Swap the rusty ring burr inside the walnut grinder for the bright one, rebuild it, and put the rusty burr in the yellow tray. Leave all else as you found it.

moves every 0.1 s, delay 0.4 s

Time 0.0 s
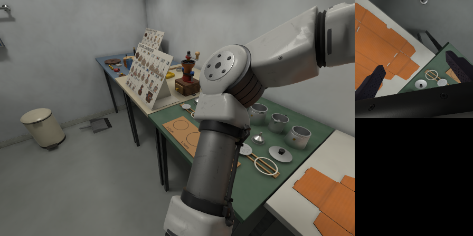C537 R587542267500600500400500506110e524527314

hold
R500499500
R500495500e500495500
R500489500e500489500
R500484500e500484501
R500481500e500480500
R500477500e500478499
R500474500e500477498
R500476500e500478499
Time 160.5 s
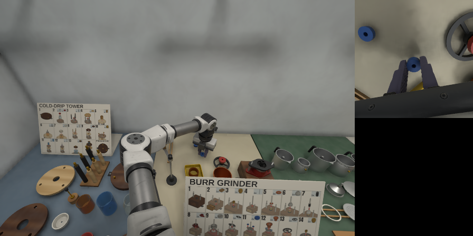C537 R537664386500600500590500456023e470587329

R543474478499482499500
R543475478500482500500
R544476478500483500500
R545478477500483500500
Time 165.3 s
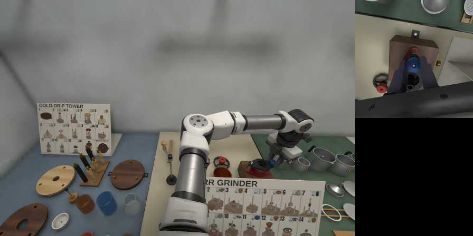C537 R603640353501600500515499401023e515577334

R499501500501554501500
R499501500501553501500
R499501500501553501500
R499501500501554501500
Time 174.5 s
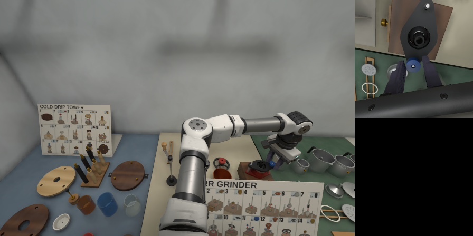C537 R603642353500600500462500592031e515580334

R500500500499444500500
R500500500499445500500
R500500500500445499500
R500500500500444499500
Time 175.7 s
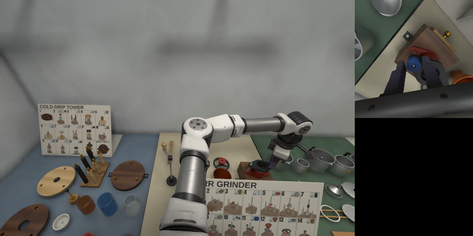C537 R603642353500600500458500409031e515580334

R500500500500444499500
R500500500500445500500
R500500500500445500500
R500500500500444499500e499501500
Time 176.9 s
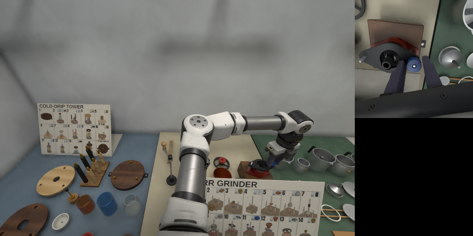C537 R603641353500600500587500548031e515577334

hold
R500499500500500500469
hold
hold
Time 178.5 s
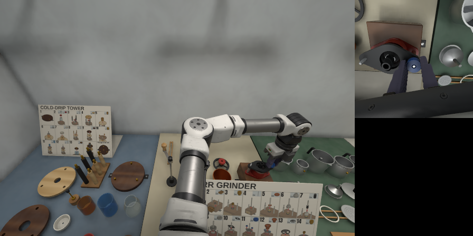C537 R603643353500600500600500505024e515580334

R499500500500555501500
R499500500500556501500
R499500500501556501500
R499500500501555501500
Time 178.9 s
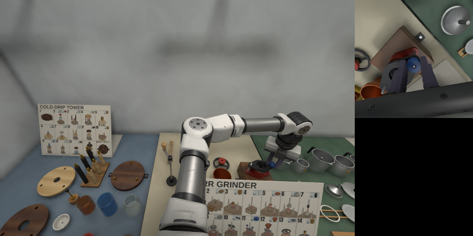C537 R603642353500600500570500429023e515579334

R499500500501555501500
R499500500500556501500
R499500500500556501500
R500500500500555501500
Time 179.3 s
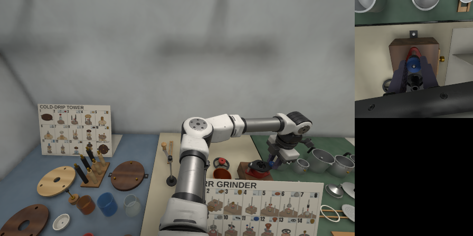C537 R603642353501600500494500400023e515579334

R500500500500555501500
R500500500500556500500
R499500500500556500500
R499500500500556500500
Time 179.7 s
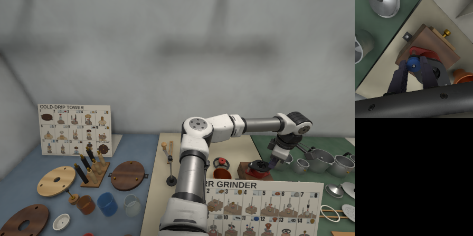C537 R603642353500600500422500437023e515579334

R499500500501556501500
R499500500501555501500e499504500
R499500500500555501500
R499500500500552501510
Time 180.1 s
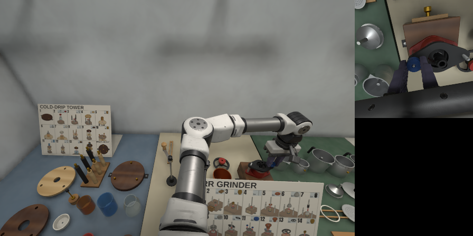C537 R603642353500600500401500516023e515579334

R499500500500533501508
hold
hold
hold
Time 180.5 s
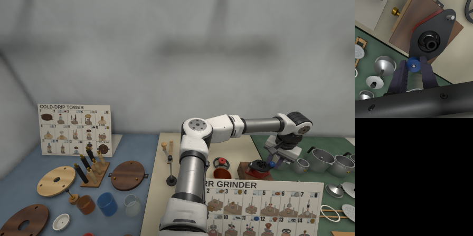C537 R603642353500600500445500583023e515580334

hold
hold
hold
hold
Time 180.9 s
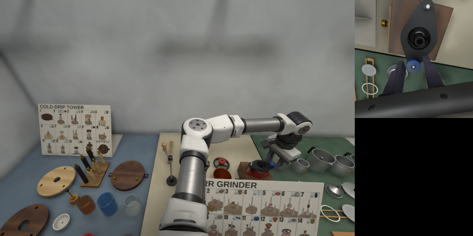C537 R603642353500600500462500592031e515580334

R500500500500477500500
R500500500500454499500
R500500500500445499500
R500500500500445500500
R500500500500445500500
R500500500500444499500
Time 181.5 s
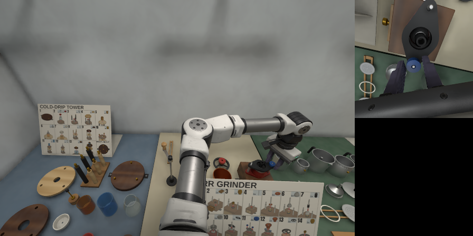C537 R603642353500600500441500581031e515580334

R500500500500444499500
R500500500499445500500
R500500500499445500500e501503500
R500500500500444499500
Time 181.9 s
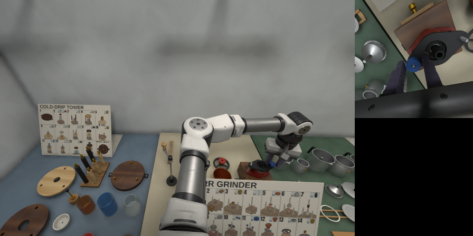C537 R603642353500600500401500511031e515579334

R500501500500444499500
R500500500500445500500
R500500500500445500500
R500500500500444500500
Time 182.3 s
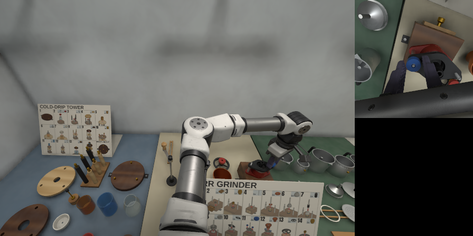C537 R603642353500600499425499434031e515580334

R500500500500444499500
R500500500500445499500
R500500500500445500500
R500500500500444500500e501502500
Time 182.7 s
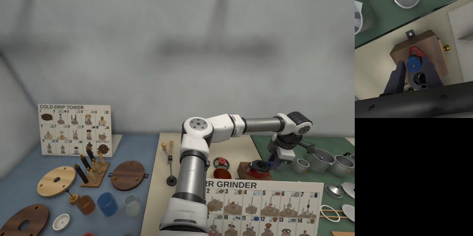C537 R603642353500600500499500400031e515579334

R500500500500444499500
R500500500500445499500
R500500500500445500500
R500500500500444500500
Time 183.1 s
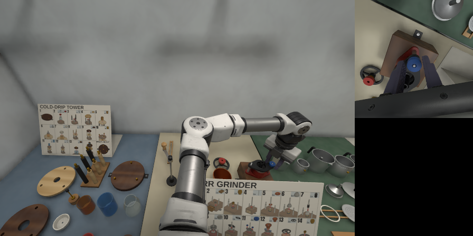C537 R603642353500600500573500432031e515579334

R500500500500444500500
R500500500500445499500
R501500500500445499500
R500500500500448500500e501502500
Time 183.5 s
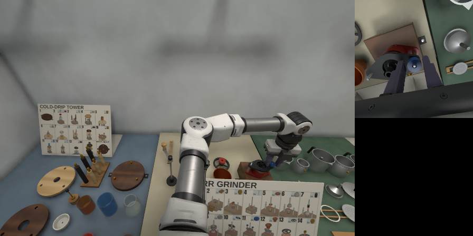C537 R603642353500600500600500509031e515579334

R500500500500467500500
hold
hold
R500500500500500500469
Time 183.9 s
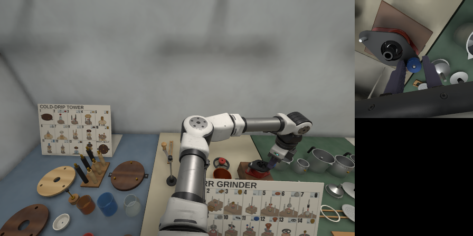C537 R603642353500600500561500579031e515578334

hold
hold
hold
hold
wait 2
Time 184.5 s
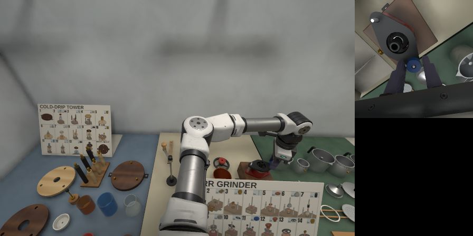C537 R603642353500600500544500590031e515579334

hold
R500500500500504500500
R500500500500523500500
R500500500500544500500
R500500500500554501500
R500500500500555501500
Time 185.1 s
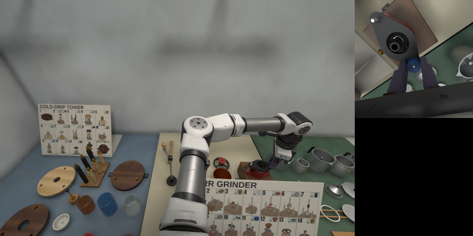C537 R603642353500600500545500589024e515579334

R500500500500555501500
R500500500500556501500
R499500500500556501500
R499500500500555501500
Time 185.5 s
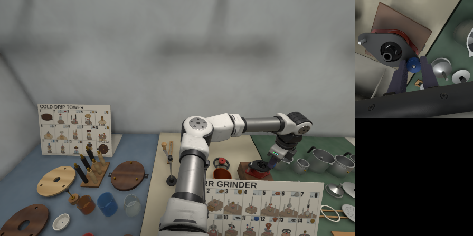C537 R603642353500600500590500544024e515579334

R499500500500555501500
R499500500501556501500
R499500500501556501500
R499500500501556501500
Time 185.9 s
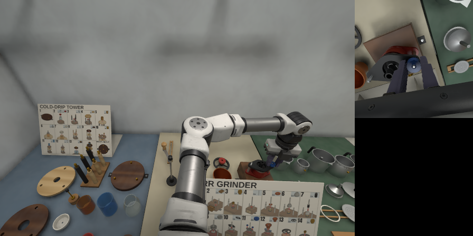C537 R603642353501600500593499463024e515579334

R499500500501555501500
R499500500501555501500
R499500500501556501500
R499500500501556501500e500503500
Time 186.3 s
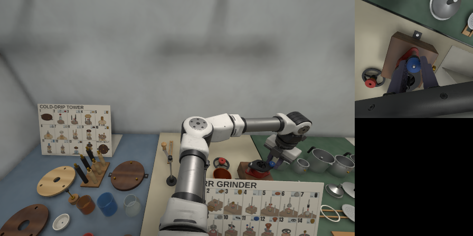C537 R603642353501600499535499406024e515579334

R499500501501556501500
R499500501501555501500
R499500501501555501500
R499500501501556501500
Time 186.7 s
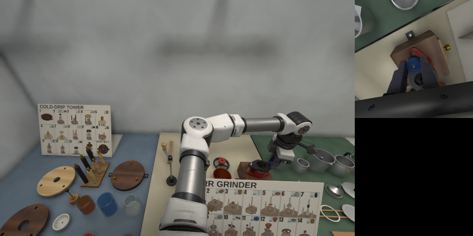C537 R603642353501600499454500411024e515580334

R499500501500556501500
R499500501500555501500
R499500501501555501500
R500500501501556501500
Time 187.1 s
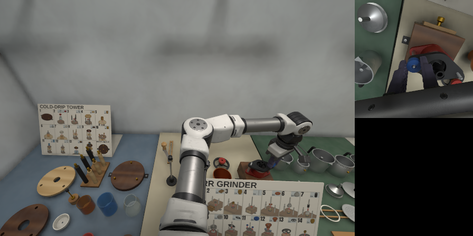C537 R603642353500600500403500474024e515580334

R500500501501556501500
R500500501501552501510
R500500501501532501507
R500500501501511500500
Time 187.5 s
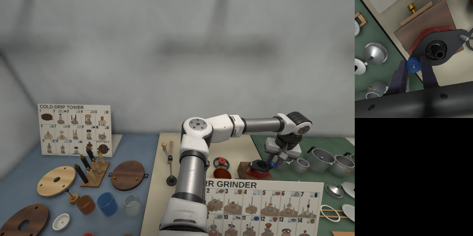C537 R603642353500600500416501554024e515580334

hold
hold
hold
hold
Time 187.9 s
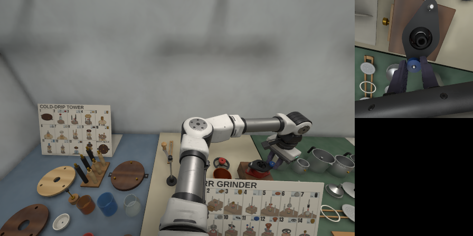C537 R603642353500600499461501592024e515580335

hold
R500500499500477500500
R500500500500454500500
R500500500499445500500e501504500
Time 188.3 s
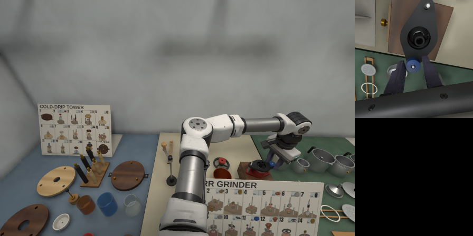C537 R603642353500600500461500592031e515579334

R500500500499445499500
R500500500500445499500
R500500500500445500500
R500500500500444500500
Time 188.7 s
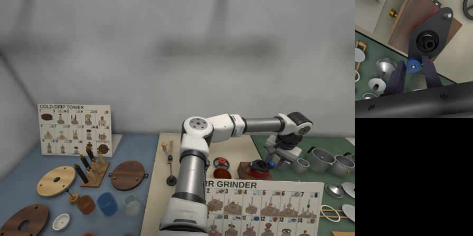C537 R603642353500600500419500559031e515580334

R500500500500444500500
R500500500500445499500
R500500500500445499500
R500500500500444499500
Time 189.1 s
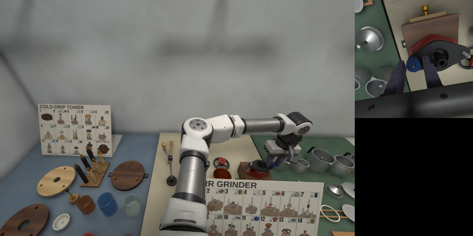C537 R603642353500600500402500480031e515580334

R500500500500444500500
R500500500499445500500
R500500500500445499500
R500500500500444499500
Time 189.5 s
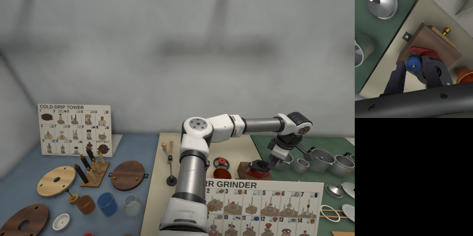C537 R603642353500600500449500414031e515579334

R500500500500444499500e499505501
R500500500500445500500
R500500500500445500500
R500500500500445500500
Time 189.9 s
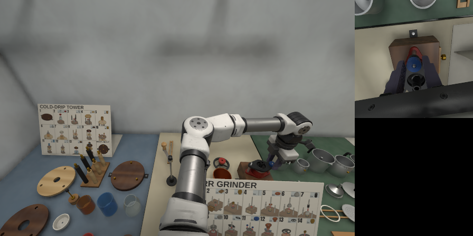C537 R603642353500600500530500405031e515579334

R500500500500444499500
R500500500500444499500
R500500500500445500500
R500500500500445500500
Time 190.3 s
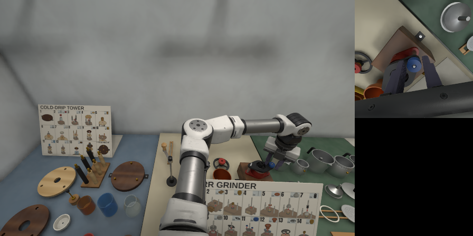C537 R603643353500600500591500458031e515581334

R500500500500444500500
R500500500500444499500
R500500500500449499500
R500500500500468500500
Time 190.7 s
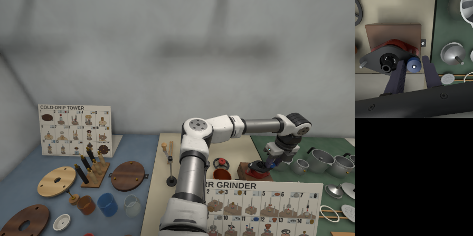C537 R603644353500600500592500539031e515580334

R500500500500488500500
hold
R500500500500500500469
hold
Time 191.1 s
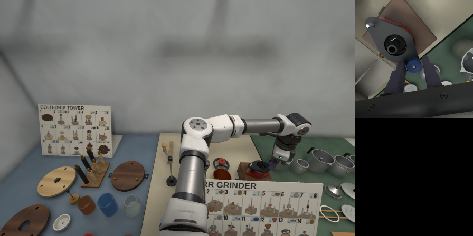C537 R603644353500600500546500589031e515579334

hold
hold
hold
hold
R500500500500504500500
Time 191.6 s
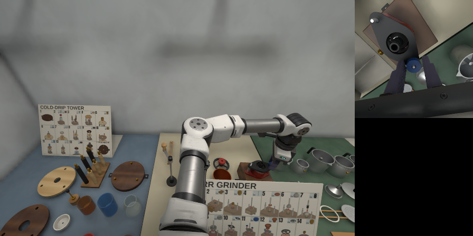C537 R603644353500600500545500590025e515579334

R500500500500524500500
R500500500500544500500
R500500500500553501500
R500500500500555501500
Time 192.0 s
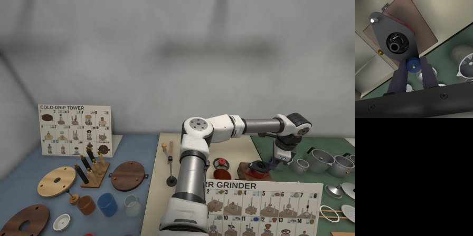C537 R603644353500600500546500589024e515579334

R500500500500556501500
R500500500500556501500e501505500
R500500500500556501500
R499500500500555501500
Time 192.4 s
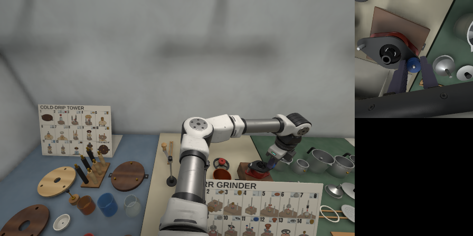C537 R603644353500600500594500535024e515579334

R499500500500555501500
R499500500500556501500
R499500500500556501500
R499500500501555501500
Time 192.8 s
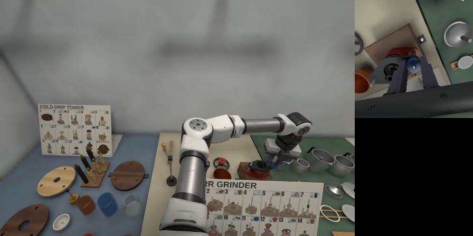C537 R603643353500600500589500454024e515580334

R499500500501555501500
R499499500501556501500
R499499500501556501500
R499499500501555501500
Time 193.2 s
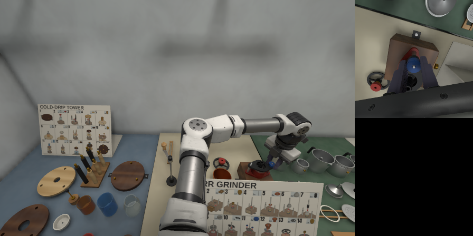C537 R603643353501600500525499403024e515580334

R499499500501555501500
R499499501501556501500
R500499500500556501500
R500499500500556501500e501505500
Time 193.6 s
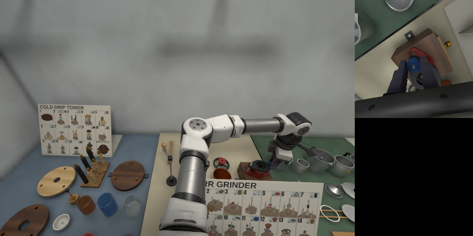C537 R603643353501600499445500416024e515580334

R500499500500556500500
R499500500500556500500
R499500500500557500500
R499500499501558501500
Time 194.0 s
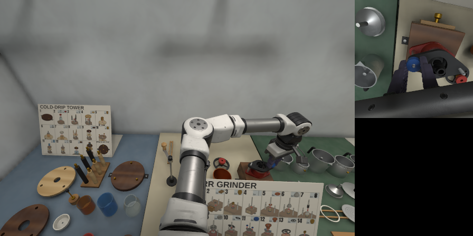C537 R603643353500600500401500484023e515580334

R499500500501557501500
R500500500500552501510
R500500500500534500507
R500500500500514500500
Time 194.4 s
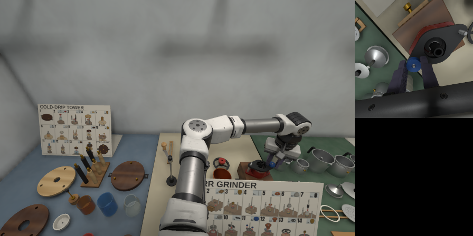C537 R603643353500600500422500562024e515581334

hold
R500500500
hold
hold
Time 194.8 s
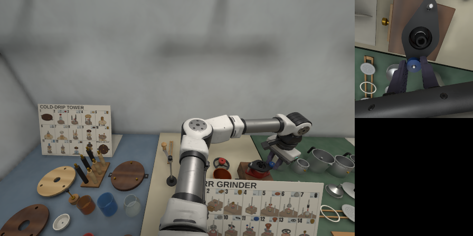C537 R603643353500600500461500592031e515580334

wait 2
R500500500500479500500
R500500500500458500500
R500500500500451500500
R500500500500451499500
R500500500500450499500
